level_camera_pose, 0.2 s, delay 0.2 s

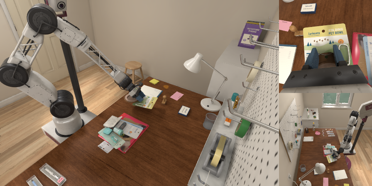R 28 770 1018, 72 66 -23, -30 0 -95, 43. Camera 901, 1 58 81, 100 -1 0
R507693505572566477470500405043

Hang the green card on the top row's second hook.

R513668498572564473466499406038
